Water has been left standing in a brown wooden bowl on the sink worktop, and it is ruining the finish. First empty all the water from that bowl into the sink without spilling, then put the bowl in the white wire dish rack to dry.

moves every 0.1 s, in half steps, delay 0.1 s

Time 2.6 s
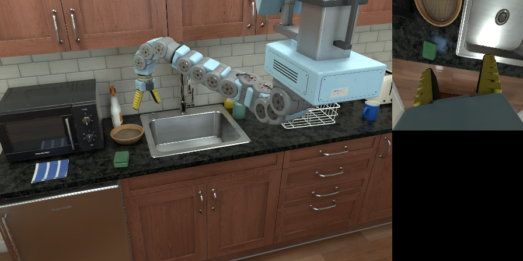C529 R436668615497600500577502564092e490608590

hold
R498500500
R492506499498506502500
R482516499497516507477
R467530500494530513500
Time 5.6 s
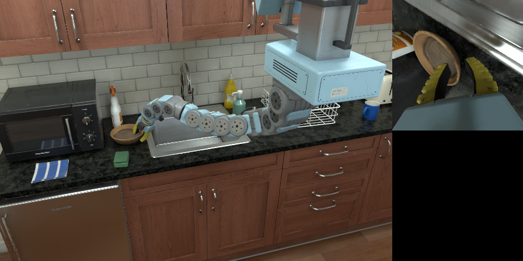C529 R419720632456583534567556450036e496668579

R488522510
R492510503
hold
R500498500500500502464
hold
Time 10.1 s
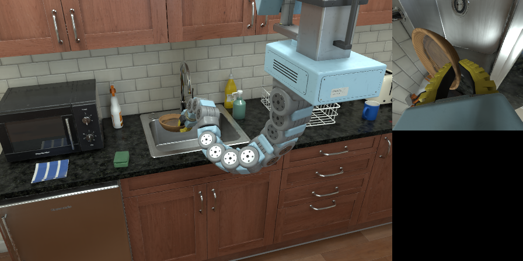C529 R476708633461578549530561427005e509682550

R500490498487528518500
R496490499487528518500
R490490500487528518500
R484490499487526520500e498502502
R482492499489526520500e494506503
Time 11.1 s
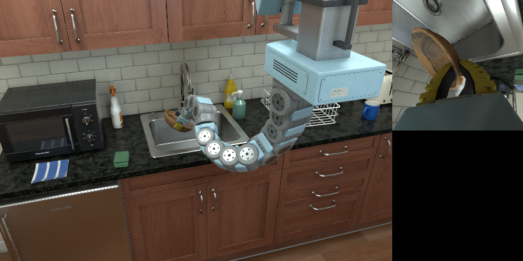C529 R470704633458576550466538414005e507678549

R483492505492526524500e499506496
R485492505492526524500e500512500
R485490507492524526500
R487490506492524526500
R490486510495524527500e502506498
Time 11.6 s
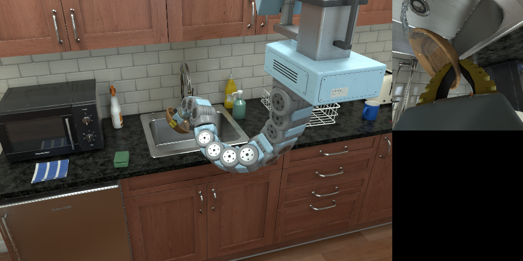C529 R465702635454570554437517424005e507679548

R489484508495524527500e502512498
R491484508493524528500e499506494
R492484510493522528500e501504496
R494482511495520527500e504510499
R495482509495520529500e503508495
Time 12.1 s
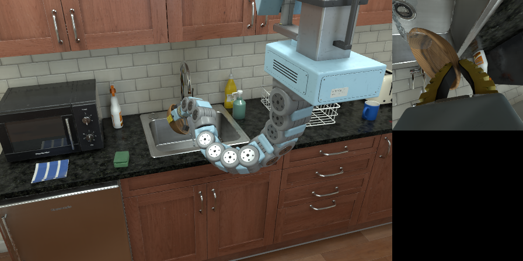C529 R462697637449561560420492440005e508681547

R495482509493520530500e503504493
R498480511493520530500e506512499
R500478512495520531500e504510497
R502480510493518532500e505502491
R503482508493516532500e507508495
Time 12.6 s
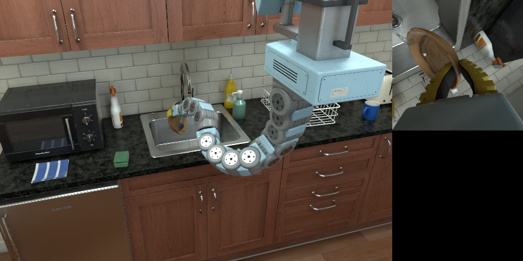C529 R462692640444550566417464457004e509683546

R506480509493516532500e508512497
R508484509493516532500e507510495
R508486509493516532500e509516494
R510488508493514532500e511518496
R512488508495512531500e511516494
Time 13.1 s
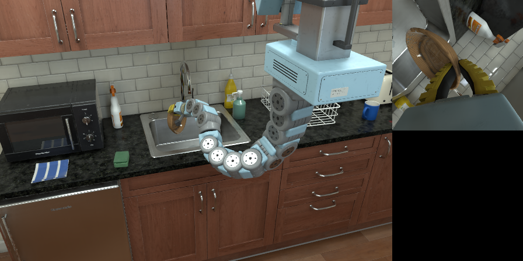C529 R464688642441539571426440471004e511685545

R509492507496510525500e510516496
R507494505497506517500e508514501
hold
hold
hold
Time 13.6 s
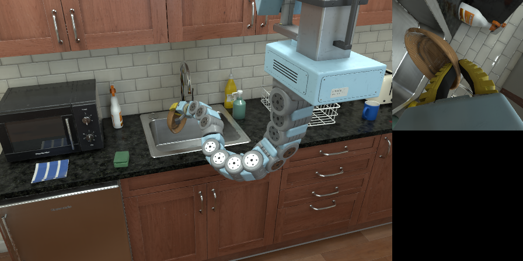C529 R466687643439532573435427478004e513689544

hold
R500498500
R500492500e500494500
R500478500500502500500e500482502
R500464502e500466502
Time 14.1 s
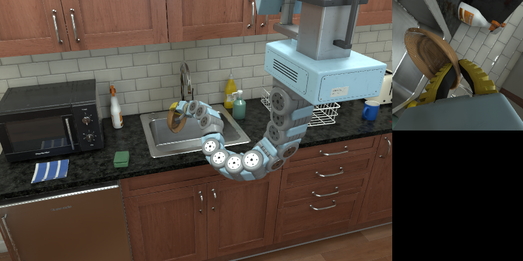C529 R466684643440532573435427478004e513687544

R500454502e500454500
R500448500e498450502
R500442500e496448503
R500448500e498452502
R500454500e500456502
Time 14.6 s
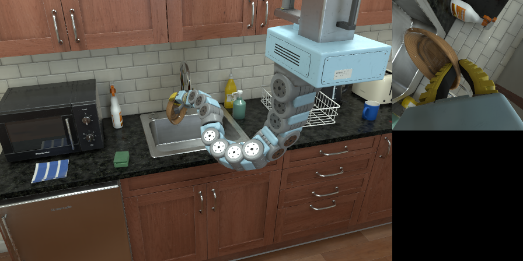C529 R466671644440532573435427479004e513676545

R500458500e500458500
R500458500e500458500
R500456500e500458500
R500458500e500458500
R500470500e504464499
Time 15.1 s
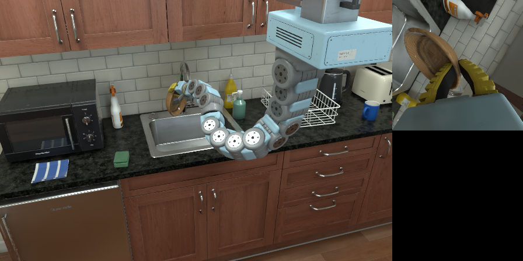C529 R466659644440532573435427479004e513664545

R500486500
hold
hold
hold
hold
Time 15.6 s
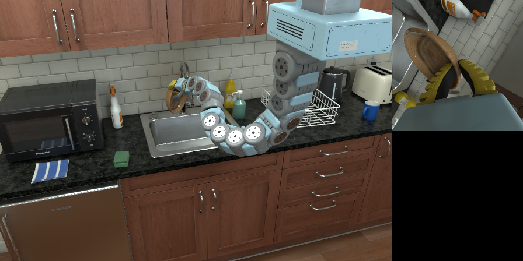C529 R466657643440532573435427479004e513659544

R502498498
R504498487502498498500
R508500474503494493500
R508504462506488487500
R507508456506480479500
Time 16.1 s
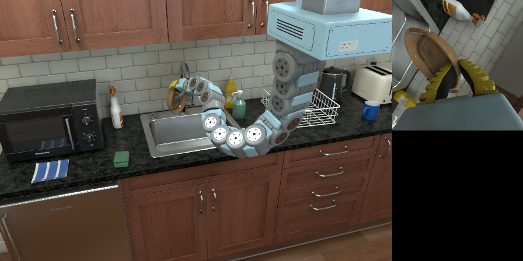C529 R467657640439533572433430475004e514660542

R505510461510476474500
R504512467509474472500
R503514469509474470500
R506512475509476472500
R504512477509474472500
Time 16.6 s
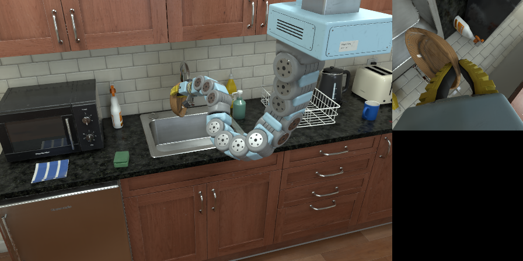C529 R469659630434543561426451454004e518664543

R504514479507474472500
R506514485507474472500
R508514486509474472500
R508512488509474472500
R508510488509474472500
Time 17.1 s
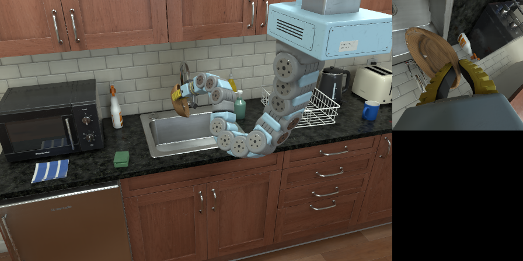C529 R471663625433555550430475434004e523665550

R509510494509474472500
R511512496508476474500
R510510498506482479500
R506506499504486485500
R504504501
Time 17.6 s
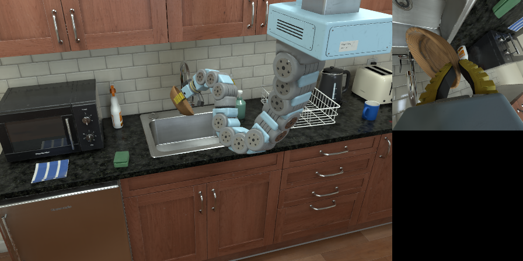C529 R474666623438567541442496419004e526663560

R502500502502498498500
hold
hold
hold
hold
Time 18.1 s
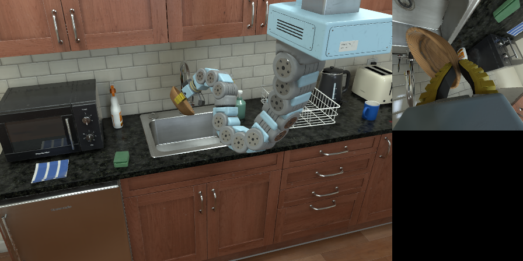C529 R474666624438568540443497418004e526663560

R498498500
hold
R498498500
hold
hold
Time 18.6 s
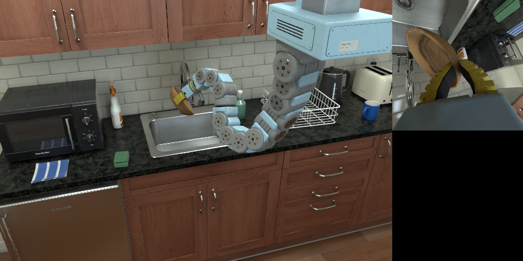C529 R474666624438568540443497418004e526663560

R500500500
B500499500
B500495500
B500489500
B500483500
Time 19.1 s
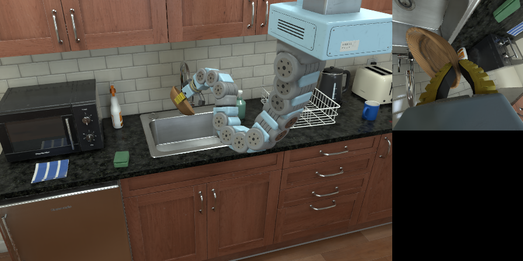C529 R476666624438568540443497418004e528663561

B500477500
B500471500
B499466500
B499461500
B501456500
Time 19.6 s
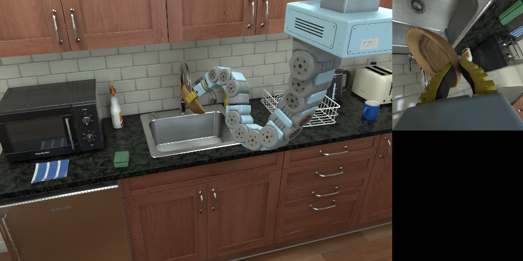C529 R490666628438568540443497418004e540663564

B501451500
B499447500
B499443500
B500440500
B500437500
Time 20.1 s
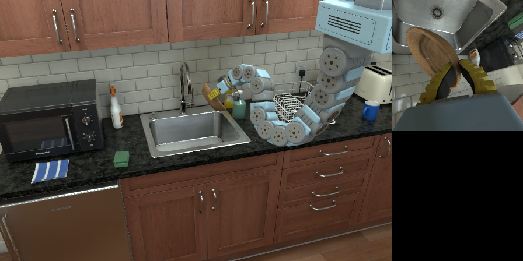C529 R521666636438568540443497418004e573663573

B500434500
B500432500
B500430500
B500429500
B500428500
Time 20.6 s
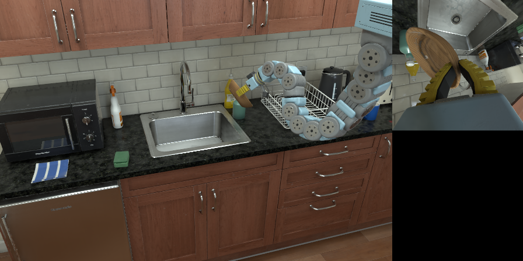C529 R554666645438568540443497418004e602663581

B500428500
B500428500
B500428500
B500429500
B500432501
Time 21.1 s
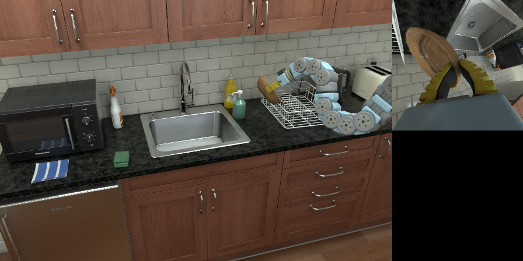C529 R593666655438568540443497418004e641663591

B500434501
B499436500
B499439499
B500443500
B500446500
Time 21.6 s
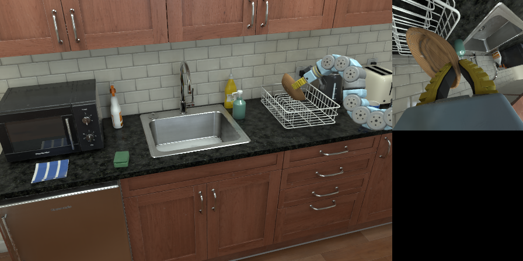C529 R627666664438568540443497418004e677663600

B500450500
B500455500
B500460500
B500465500
B500470500
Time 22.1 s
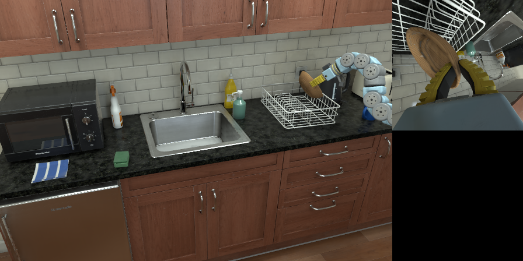C529 R652666671438568540443497418004e702663607

B500475500
B500481500
B500487500
B500493500
hold
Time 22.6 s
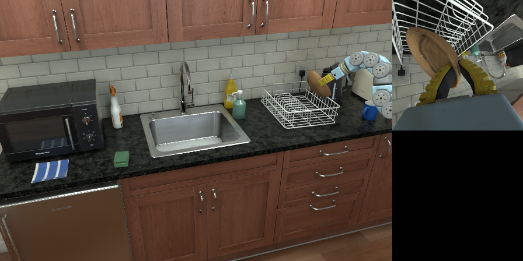C529 R662666674438568540443497418004e714663611

hold
R495506519
R492516538
R493538540
R495562529
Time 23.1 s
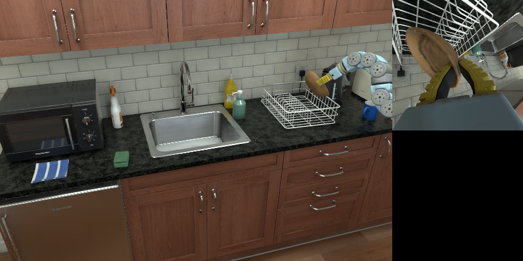C529 R661668679438568540443497418004e715663614

R497578517503502493500
R497582509506502487500
R494582503507500483500
R495582497506500479500
R495566497505502483500
